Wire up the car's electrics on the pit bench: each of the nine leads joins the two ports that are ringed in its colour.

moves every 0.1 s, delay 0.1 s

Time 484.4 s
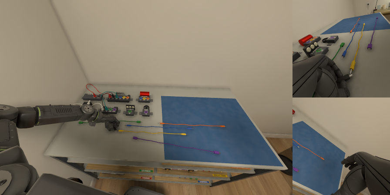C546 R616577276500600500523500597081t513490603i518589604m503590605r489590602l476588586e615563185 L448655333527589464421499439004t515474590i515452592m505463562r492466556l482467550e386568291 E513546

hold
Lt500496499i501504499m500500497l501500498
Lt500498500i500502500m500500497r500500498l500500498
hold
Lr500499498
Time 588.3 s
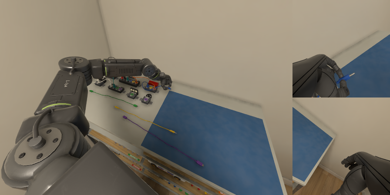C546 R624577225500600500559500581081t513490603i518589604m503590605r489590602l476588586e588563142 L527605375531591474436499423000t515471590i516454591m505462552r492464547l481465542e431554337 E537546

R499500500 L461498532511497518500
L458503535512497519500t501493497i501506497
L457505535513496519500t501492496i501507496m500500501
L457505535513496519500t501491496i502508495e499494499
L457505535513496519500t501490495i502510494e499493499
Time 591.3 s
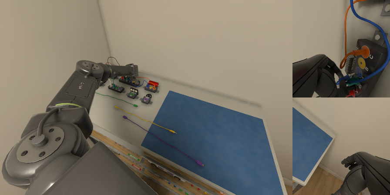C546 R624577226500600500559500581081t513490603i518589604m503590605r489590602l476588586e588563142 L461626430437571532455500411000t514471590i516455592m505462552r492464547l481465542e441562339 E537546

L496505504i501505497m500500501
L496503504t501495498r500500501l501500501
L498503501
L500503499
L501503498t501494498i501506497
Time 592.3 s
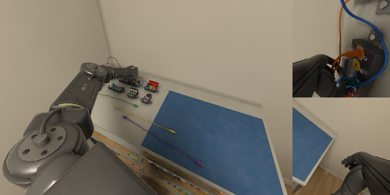C546 R624577226500600500559500581081t513490603i518589604m503590605r489590602l476588586e588563142 L461628431437571532455500411000t513470590i521454593m505462553r491464547l482465543e442563339 E537546

L507499494
L506499494t502494497i500507495
Lt503495498i501506496
L502500498t502496498i501505497m500500501
Lr500500501l500500501
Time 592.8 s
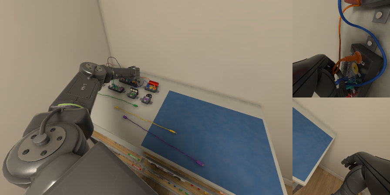C546 R624577226500600500559500581081t513490603i518589604m503590605r489590602l476588586e588563142 L463628429437571532455500411000t513471591i515454593m505462553r491464547l482465543e442563339 E537546

Lm500500502
Lt502495498i501506497
hold
L500500498501500501500t502494498i501507496
L500502497504500501500m500500499e502499501
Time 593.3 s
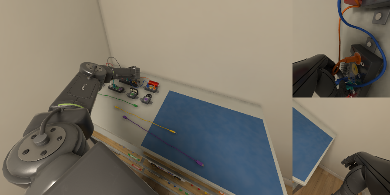C546 R624577226500600500559500581081t513490603i518589604m503590605r489590602l476588586e588563142 L464628429437571532455500411000t513471591i515454593m506462554r491464548l481465544e442563339 E537546

L500503497505500501500r500500499
Lt502493497l501500499
L500502499502500500500t502492497i502508495m500500499
Lt502491496i502509494l500500499
L499501499t502490495i502511493
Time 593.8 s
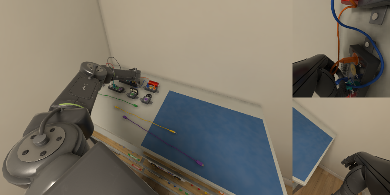C546 R624577226500600500559500581081t513490603i518589604m503590605r489590602l476588586e588563142 L464629429436568535455504411000t513471591i516454593m506462553r491464547l482465543e443563340 E537546

Lt502489494i501512492
Lt503488493i501513491
Lt503485492i502515490
Lt504480488i504519485
Lt504481489i504518486
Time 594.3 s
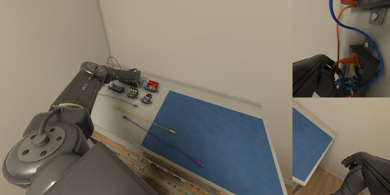C546 R624577225500600500559500581081t513490603i518589604m503590605r489590602l476588586e588563142 L464629429436568535455504411000t513471591i516454593m506462553r491464547l481465543e442563339 E537546

Lt503486492i503514490r500500499
Lt503490495i503511493
L499501499501500499500
L499503498503500498500
L498505498503500498500
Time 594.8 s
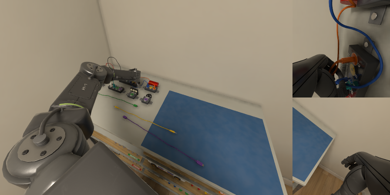C546 R624577226500600500559500581081t513490603i518589604m503590605r489590602l476588586e588563142 L464629429436568535455505411000t513471591i515454593m506462553r491464547l481465543e442563339 E537546

L498506498503500498500t503487493i503513491
L497507498503500498500t503486492i503515489
L497508498t504484491i504517488
L497507499502500499500t504482490i504518486
Lt505481488i505520484
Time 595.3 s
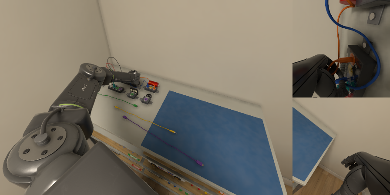C546 R624578226500600500559500581081t513490603i518589604m503590605r489590602l476588586e588563142 L463631429438568538456510411000t513470590i515454593m506462553r491464547l481465543e441564339 E537546

Lt505480487i505521483
hold
hold
L498504499498500501500
L498506499497500502500
hold
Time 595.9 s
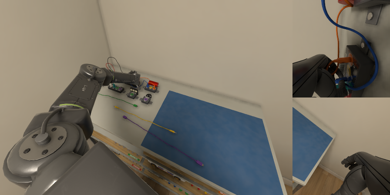C546 R624577226500600500559500581081t513490603i518589604m503590605r489590602l476588586e588563142 L463631429438568538456510411000t513470590i515453593m506462553r491464547l481465543e441565339 E537546

hold
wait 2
L498502499t504482489i504519485m500500501r500500501l500500501
L499500499t503492495i502508493m500501504r500501503l501501502
L499499499t502504500i500495497m500501507r500502507l501501504
Lt502508500i499490498m500499506r500501504l501502506
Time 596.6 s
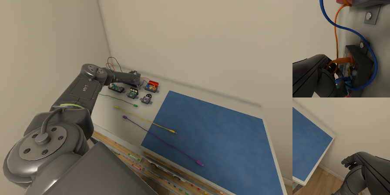C546 R624577226500600500559500581081t513490603i518589604m503590605r489590602l476588586e588563142 L464632429437568537456508411000t513470590i515453593m506463555r491465549l481466544e442564339 E537546

L501497499t502509501i499490500m500499504r500501503
L502495498t500506501m500500504r500500503
L503492497i500498500r500500504
L504488497r500500503l500500501
L504485497i500501500
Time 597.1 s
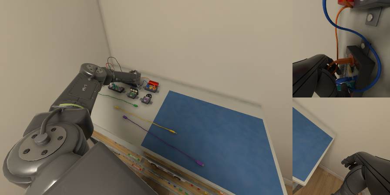C546 R624577226500600500559500581081t513490603i518589604m503590605r489590602l476588586e588563142 L465630428437568537456508411012t514478591i515443591m506463563r491466555l482468549e441563339 E537546

L503485497
L501490497t500499500
L500494499
hold
hold
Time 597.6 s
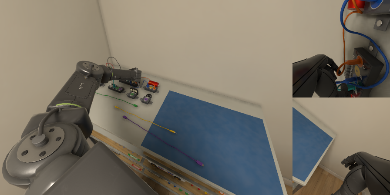C546 R624577226500600500559500581081t513490603i518589604m503590605r489590602l476588586e588563142 L466626427437568537456508411012t514477591i515444591m506463563r491466556l482468550e440561339 E537546

hold
hold
L504489496
L508478494
L512469492
L512468492
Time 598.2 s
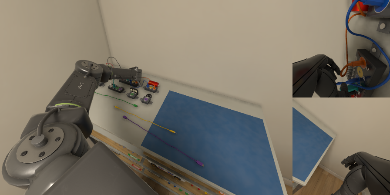C546 R624577225500600500559500581081t513490603i518589604m503590605r489590602l476588586e588563142 L467622426437568537455508411011t514477591i515444591m506463563r491466556l482468550e438559339 E537546

L508477494
L504487497
hold
hold
hold
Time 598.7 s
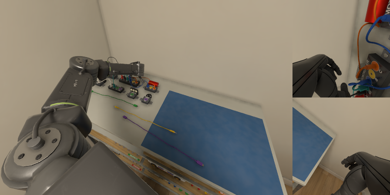C546 R624577226500600500559500581081t513490603i518589604m503590605r489590602l476588586e588563142 L470614425437568537456508411011t514477591i515444591m506463563r491466556l482468550e437556339 E537546

R499499499 L500499499e503497501
R499494499e501495500 L500494499e503492501
R499486499e501488501 L500486499e502485501
R499477499e502479501 L499477499e501478500
R499471499e502475502 L499471499e499475500
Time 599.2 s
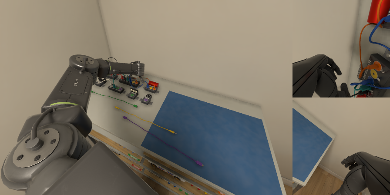C546 R624576225500600500559500581081t513490603i518589604m503590605r489590602l476588586e588563142 L470614425437568537456508411011t514477591i515444591m506463563r491466556l482468550e438555339 E537546

R499470499e502473501 L499470499e500473500
R500472499e502473501 L499472499e501475500
R500478499e500476500 L499477499e502477500
R500486499e498481499 Le503483501
hold
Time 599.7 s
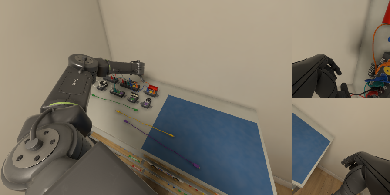C546 R624576225500600500559500581081t513490603i518589604m503590605r489590602l476588586e588563142 L470613425437568537456508411011t514477591i515444591m506463563r491466556l482468550e437555339 E537546

hold
hold
hold
L505499488498500497500t499506500i499495500
L512501475496500493500i499494500
L519502461494501489500
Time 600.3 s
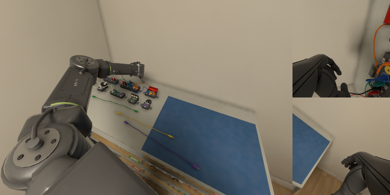C546 R624577225500600500559500581081t513490603i518589604m503590605r489590602l476588586e588564141 L471615423438570536456507411015t514480591i514441592m506463563r491466556l482468550e436555338 E537546

L523504452492501486500
L526504446491501484500t500501500
L528505443490500483500
L528505442490500483500e484498494
L528506442489500483500e487497495
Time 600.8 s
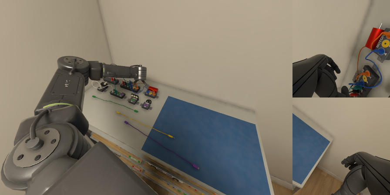C546 R624577225500600500559500581081t513490603i518589604m503590605r489590602l476588586e588564142 L483617402455585528456507410020t513483591i514438592m506463563r491466556l482468550e428555336 E537546

L528506442489501482500
L529507442489501482500
L528508441489501482500
L528508442489501483500
L528509442489501483500
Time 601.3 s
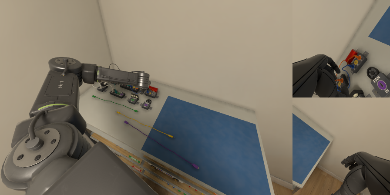C546 R624577226500600500559500581081t513490603i518589604m503590605r489590602l476588586e588563142 L496620378478596516456505410020t513483591i514438592m506463563r491466556l482468550e424556334 E537546

L528510443490501483500e501504500
L528511442490501483500e503505501
L528512442490501483500
L528512442489501483500
L528513443489501482500
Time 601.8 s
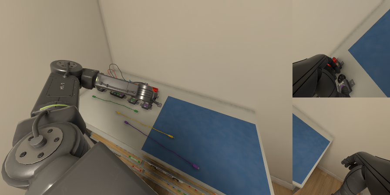C546 R624577226500600500559500581081t513490603i518589604m503590605r489590602l476588586e588563142 L510626351505600501456503410020t513483591i514438592m506463563r491466556l482468550e425559334 E537546

L527513443489501482500
L527513443490501483500
L528512443490501483500
L527514445490501483500e518524502
L524520452491501485500
